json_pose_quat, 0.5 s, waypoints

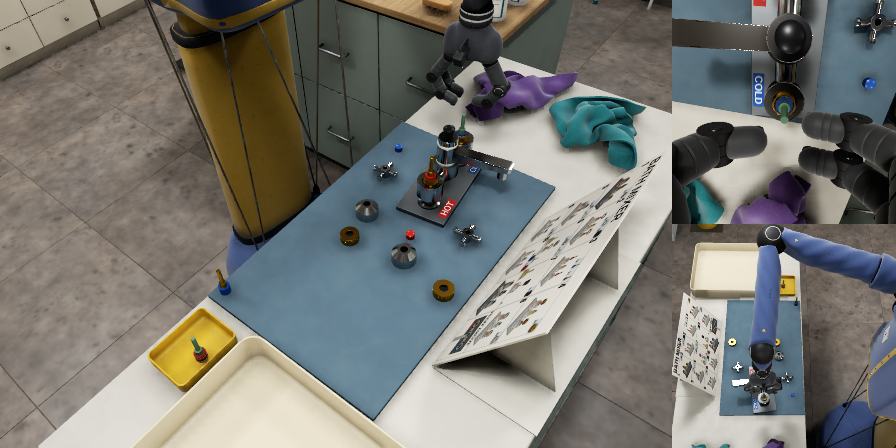R 598 111 180, 0 0 -100, -95 -30 0, 25, tips 0 -24 159, 15 22 160, -15 23 161. Camera 1189 -670 885, -54 39 -74, 64 76 -7
{"arm": {"position": [0.598, 0.111, 0.180], "rotation": [0.001, -0.806, 0.593, 0.003], "gripper": 0.025, "thumb": [0.000, -0.024, 0.159], "index": [0.015, 0.022, 0.160], "middle": [-0.015, 0.023, 0.161]}}

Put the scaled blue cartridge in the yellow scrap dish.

{"arm": {"position": [0.598, 0.110, 0.098], "rotation": [0.003, -0.805, 0.593, -0.001], "index": [0.015, 0.023, 0.160], "middle": [-0.015, 0.023, 0.160]}}
